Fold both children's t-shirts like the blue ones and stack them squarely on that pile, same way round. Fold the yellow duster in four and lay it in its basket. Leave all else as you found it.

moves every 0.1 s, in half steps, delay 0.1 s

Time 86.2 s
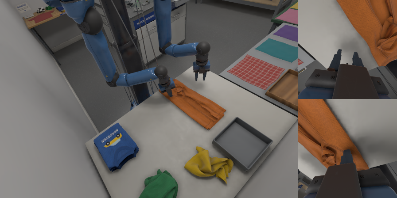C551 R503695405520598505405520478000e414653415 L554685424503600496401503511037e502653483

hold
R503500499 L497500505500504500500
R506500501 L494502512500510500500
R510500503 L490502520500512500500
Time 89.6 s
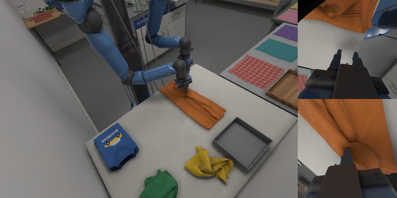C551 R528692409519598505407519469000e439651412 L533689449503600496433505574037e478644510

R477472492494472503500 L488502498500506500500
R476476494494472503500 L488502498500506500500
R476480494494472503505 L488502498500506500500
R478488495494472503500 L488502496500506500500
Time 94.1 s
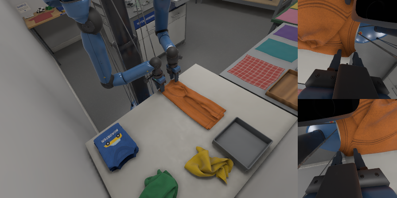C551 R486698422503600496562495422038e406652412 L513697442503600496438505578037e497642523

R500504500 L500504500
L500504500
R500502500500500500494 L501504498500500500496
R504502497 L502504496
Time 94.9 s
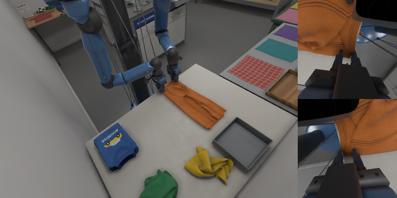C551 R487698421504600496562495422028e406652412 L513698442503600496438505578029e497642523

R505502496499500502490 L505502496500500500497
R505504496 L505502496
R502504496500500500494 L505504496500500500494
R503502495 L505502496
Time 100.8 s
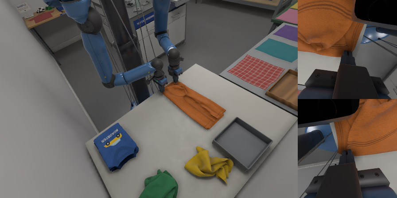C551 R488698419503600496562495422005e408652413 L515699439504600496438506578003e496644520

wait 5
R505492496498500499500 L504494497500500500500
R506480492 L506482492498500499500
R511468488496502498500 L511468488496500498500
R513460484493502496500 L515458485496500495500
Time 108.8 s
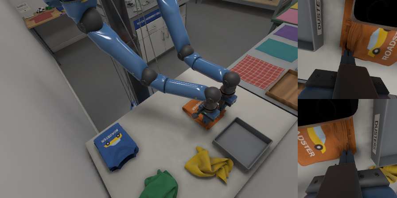C551 R547692347503600496562495421004e474629386 L574692367503600496438505578003e531638438

R496494503500500500540 L498494504500500500540
R499494502500500500529 L498496504500500500540
R498496504500500500529 L496496503500500500540
R498494504 L496494503500500500528
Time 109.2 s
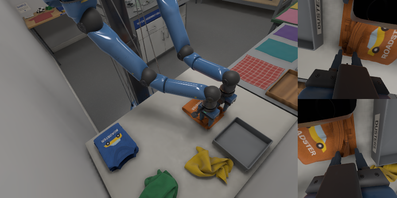C551 R547691348503600496562495421052e474630386 L573691368503600496438505578039e530639438

hold
R499496502 L499496502
hold
L500500500
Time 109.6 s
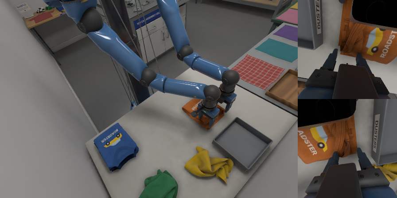C551 R547690348503600496562495421060e473630387 L573690368503600496438505578060e530639439

hold
hold
hold
R495492504500500500493 L496492503500500500493
R491486509500500500480 L492486507500500500479
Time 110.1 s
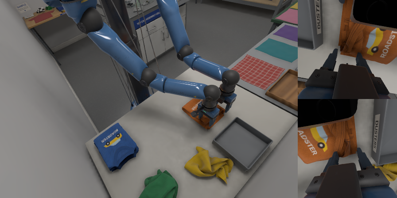C551 R546690348503600496562495421060e473630387 L573690368503600496438505578060e530639439

R488482514 L487482511
R485480519500500500466 L484480514500500500464
R484484523503500499500 L480486517501500503500
R482492527505500498481 L475494521499502506470
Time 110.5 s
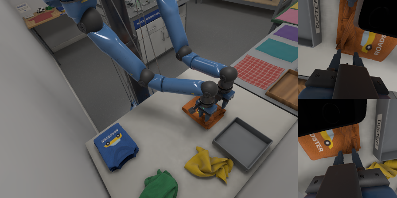C551 R544686352504600496562495421024e471633389 L570686371503600496438505578032e528640441

R480502530509500496500 L472500524496502512500
R481508533513498493490 L469506525495500513489
R483510527513498493500 L474512520497500514500
R488514519512500495500 L482514513496500512500
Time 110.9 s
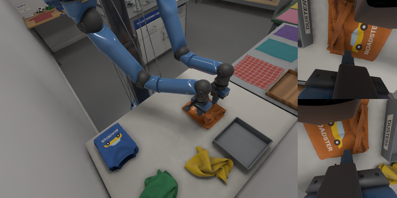C551 R540687359508600503562498422000e465638392 L564687376495600494438502579000e526643446

R494524512 L489522508
R496528507 L495526506
R498526504 L496524503
R499520502 L497518501
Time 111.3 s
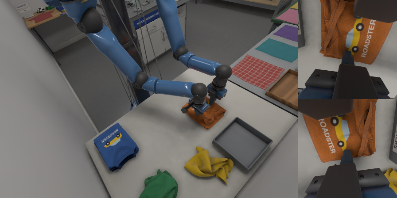C551 R538692361509599507562500421000e462640393 L562692378491599492438500579000e525645449

R499512502 L499510502
hold
L500500500
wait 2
R503498495 L504500497
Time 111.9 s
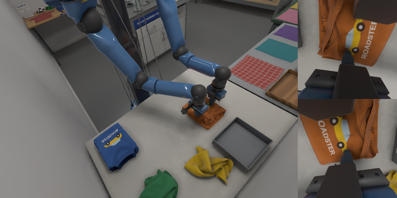C551 R538694361509599507562500421000e462640393 L562694378491599492438500579000e524645450

R507498490 L506500492
R512500486 L512500486
R516500481 L515500481
R518500478 L517500480
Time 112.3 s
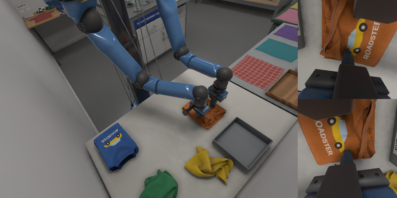C551 R540694359509599507562500421000e463639392 L563694376491599492438500579000e526644448

R518500478 L517502480
R518500478 L518500478500500500500
R519500476 L518500478
R519500476498500499500 L519500476
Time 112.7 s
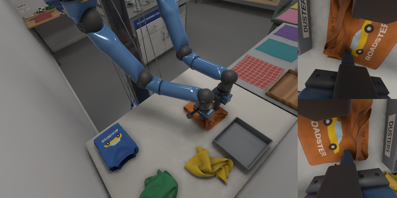C551 R544694354509599508562500421000e468635388 L567694371491599493438500579000e529641443

R522498475497500496500 L519500476498500499500
R523500474496500495500 L520500474496500498500
R524500472493500496500 L523500474497500496500
R525500470493502496500 L524500472497500496500
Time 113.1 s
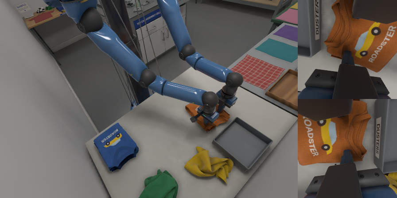C551 R549695348511599505562497422000e472630384 L572695365491599491438501579000e533637438

R525500470496502495500 L524502472497500496500
R521502473496500495500 L523502474497500496500
R520500474494500495500 L519500476496498498500
R517500480493500496500 L515500481496498498500
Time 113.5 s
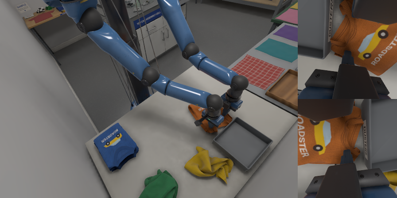C551 R554695341514599501561492421000e477624381 L577695359493599490438504579000e536632432

R513500484495500497500 L513498484497500496500
R507496490496500495500 L509496491497500496500
R502492496 L504494497
R496486498 L501486503498500499500
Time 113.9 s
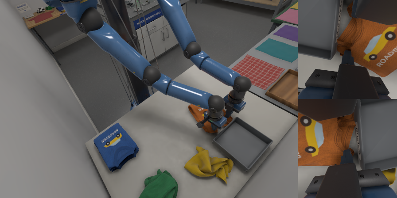C551 R557695338517599497561487422000e479622379 L579695356495599488438507578000e538630430

R495476497 L502476505
R494476499 L502476505
R494480499 L502480505
R496490500 L501488503
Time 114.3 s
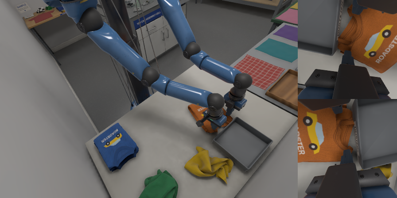C551 R556690338517598497561487422000e477624380 L580690357496599487438508578000e538631431

hold
hold
hold
R498490508497502501510 L504490509501498498500
R496480516497504501500 L506480519502496496510
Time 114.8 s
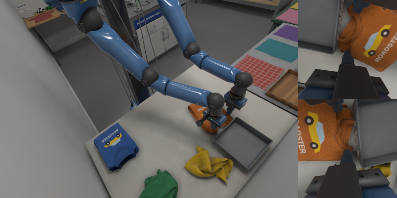C551 R555689338517599497561487422000e477625380 L580689357496599487438508578000e538631431

R492474523497506501500 L507472531503494495507
R489470530497508501518 L509468539505492491509
R489470539495508502500 L511466544506492489500
R490476545495508502516 L509470548505492491509
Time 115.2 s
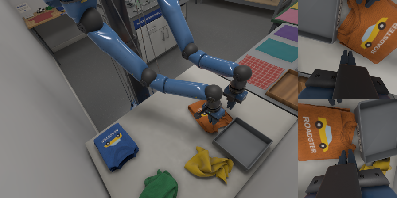C551 R554683344516598493557485419016e474629384 L582683364502599489434509575004e536634435

R489488546496510503500 L508480549505490496500
R490496549496510503506 L507488551504490497507
R491500556498508504500 L506492553503490499500
R491500561498508504505 L504492554502490501505
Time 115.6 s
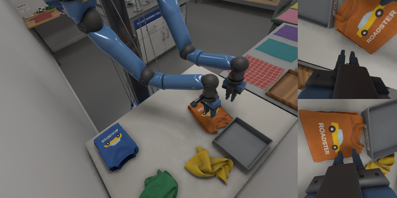C551 R552681355514598489551483416031e471634391 L584679375506599492429510570017e534639441

R492502563496508503500 L504492554499490502500
R491504565498508504506 L503494556499490502504
R492502563498508504500 L500496556501490503500
R491504561498508504504 L498498555502490501503
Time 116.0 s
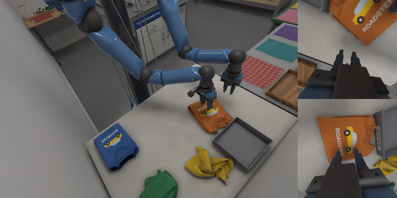C551 R550681369510598486546483413042e469637398 L585677388506600492424509564026e532643449

R490506554498508504500 L496498555502490501500
R490510549499508502500 L492498554501488503500
R490520540499506502500 L490500554499488502500
R492528532499504502500 L490500549500490500500
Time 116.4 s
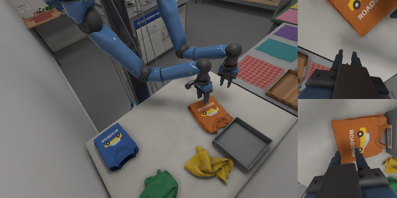C551 R548683381508598484541483410046e467639404 L584677400505600493419508557029e529646456

R493528526500504500500 L490500540500492500500
R495522518 L491500529500494500500
R498512508500502500500 L494500515502496501500
hold
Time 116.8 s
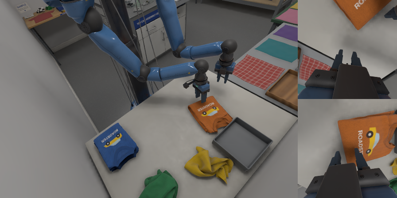C551 R547689386507598484539482410046e465641407 L582677408506600493415508553029e525649462

hold
hold
hold
hold
R502508501
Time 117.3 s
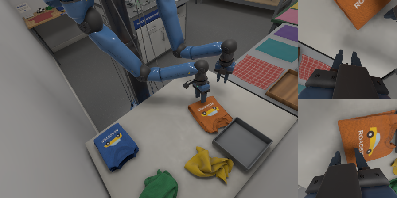C551 R547689385507598484538482409046e465641407 L582677408505600494415508552029e525649462

R504520502
R503524504
R503520504
R501512503
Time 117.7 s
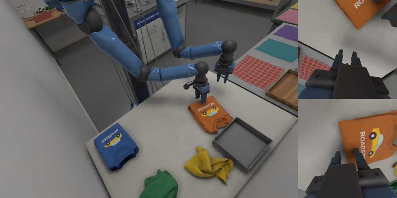C551 R548692386507598484538482409046e465641407 L582677408505600494415508553029e525649462

R501500503
R499498502
R500502500
R500504500
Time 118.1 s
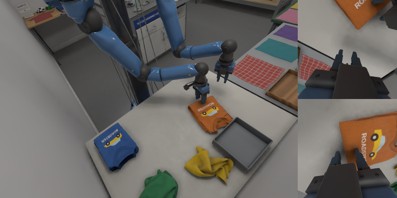C551 R548694386507598484538482409046e465641407 L582677408505600494415508553029e525649462

R501504498
R501506498
R500506500
R501504498500500500495
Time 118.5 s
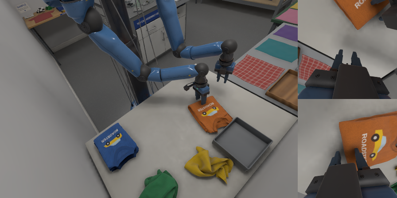C551 R548695386507598484538482409046e465641407 L582677408505600494415508553029e525649462

R500504496
R500502496500500500490
R502502496
R502500496500500500493
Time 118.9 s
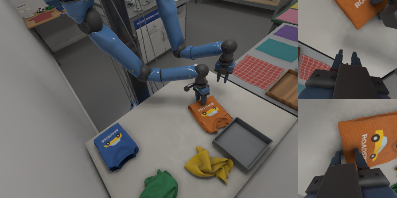C551 R548696385507598484538482409038e465640407 L582677408505600494415508553029e525649462

R502500496
R502502496500500500493
R500502496
R500502496500500500495
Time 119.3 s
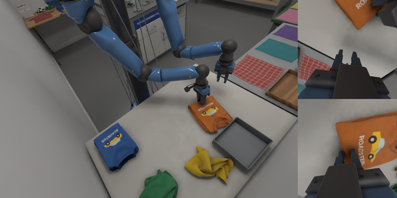C551 R549696385507598484538482409024e466640407 L582677408505600494415508553029e525649462

R503502495
R503502495500500500495
R502502496
R502502496500500500495
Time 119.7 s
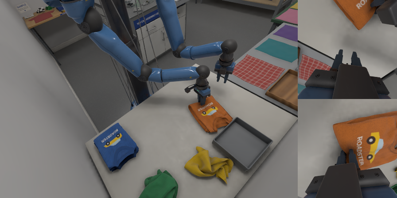C551 R549697383506598484538482409014e467640406 L582677408505600494415508553029e525649462

R503502495
R501502494500500500497
R501502494
R502502496
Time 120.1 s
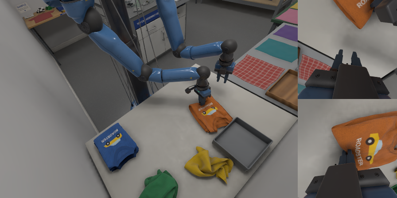C551 R550697382506598484538483409005e467639406 L582677408505600494415508553029e525649462

R501502498
hold
R500504500
hold
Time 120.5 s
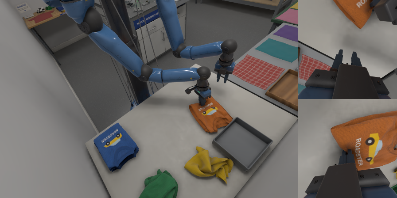C551 R550698382506598484538483409005e467639405 L582677408505600494415508553029e525649462

hold
R501504498
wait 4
R498506499
hold
R500504500
hold
hold
hold
R500506500
hold
hold
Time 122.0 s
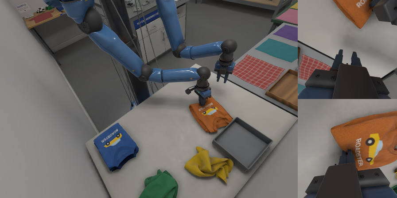C551 R550698382507598484538482409005e467639405 L582677408505600494415508553029e525649462

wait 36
R497490501498500499500
R494478503495498497500
R491464504491498495500
R488452505489498494500
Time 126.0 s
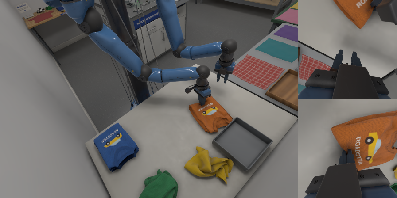C551 R549696382508598482539480410005e466640406 L583677408505600494415508553029e525649462

R487446504488498494500
R486444502487498495500
R487444495486496493500
R488444489486494493500
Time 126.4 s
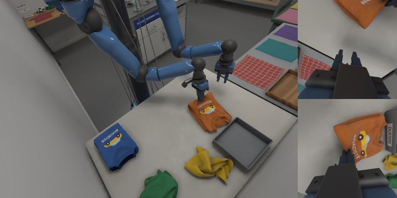C551 R547684383512596473539470413005e462643409 L582677408505600494415508553029e525649462

R484446483486494493500
R478446477484496492500
R474446473484496492500
R473448470484494492500
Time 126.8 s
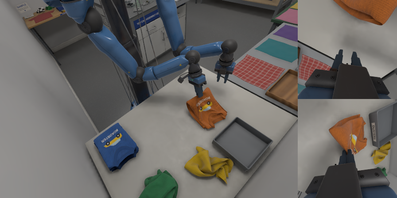C551 R543672379519591463540458419005e456645410 L583677408505600494415508553029e525649462

R469452468484494492500
R467454467484496492500
R468456465484496492500
R468462465483496493500
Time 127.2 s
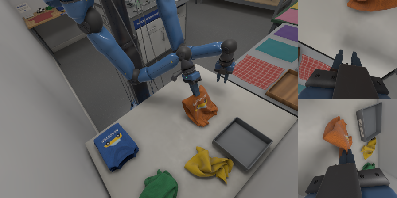C551 R536661373527584453540446426005e450648410 L582677408505600494415508553029e525649462

R467466467488496494500
R467468467491496495500
R468470465493496496500
R467470465495496497500
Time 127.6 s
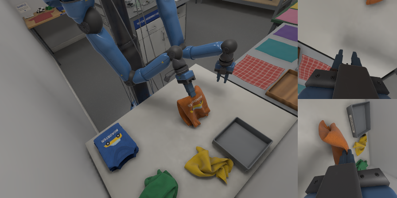C551 R528653365532578447540438433005e443650409 L582677408505600494415508553029e525649462

R465470464495496497500
R465470464495496497500
R463474463495496497500
R461474462496496495500
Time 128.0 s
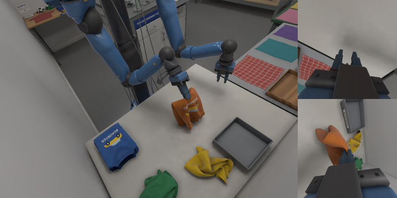C551 R521646357536575445541434437005e439651408 L582677408505600494415508553029e525649462

R460474461496496495500
R458478460495496497500
R457480457495496497500
R457480457495496497500
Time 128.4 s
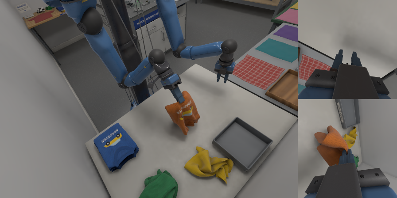C551 R511641349540572443541431441005e434652407 L582677408505600494415508553029e525649462

R455482456495496497500
R455484456495496497500
R457486457496496498500
R460490461496498498500
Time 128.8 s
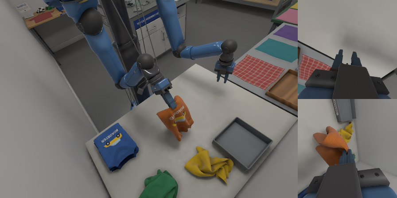C551 R501637339544569442542428445005e430652407 L582677408505600494415508553029e525649462

R467494467496498498500
R476496476496498498500
R486496488
hold
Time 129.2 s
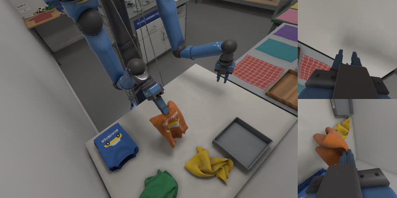C551 R494635332546567442542426448005e427652406 L582677408505600494415508553029e525649462

hold
hold
hold
R500500500
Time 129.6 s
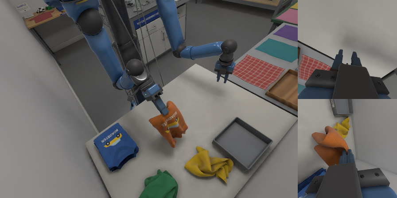C551 R493635331546567442542426448005e427652406 L582677408505600494415508553029e525649462

hold
hold
hold
hold
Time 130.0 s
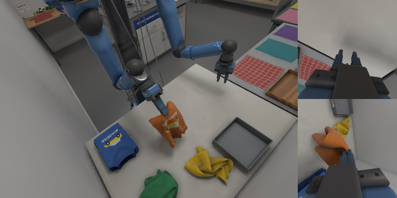C551 R493635331546567442542426448005e427652406 L582677408505600494415508553029e525649462

hold
hold
hold
hold
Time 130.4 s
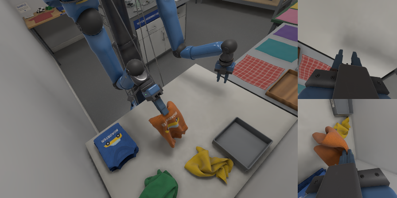C551 R493635331546567442542426448005e427652406 L582677408505600494415508553029e525649462

hold
hold
hold
hold
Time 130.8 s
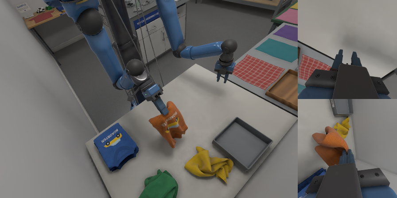C551 R493635331546567442542426448005e427652406 L582677408505600494415508553029e525649462

hold
hold
hold
hold
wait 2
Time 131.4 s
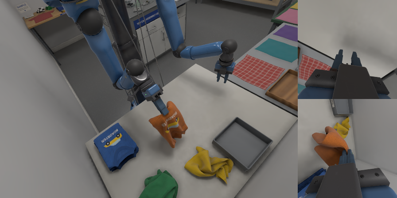C551 R493635331546567442542426448005e427652406 L582677408505600494415508553029e525649462

hold
R493496496
R482492491
R473488486499500497500
R468486483
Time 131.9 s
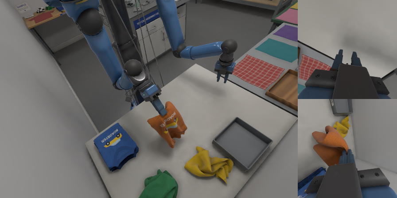C551 R491634330546567441542426448005e427652406 L582677408505600494415508553029e525649462

R462484482
R461482480498500499500
R459484479
R459486479
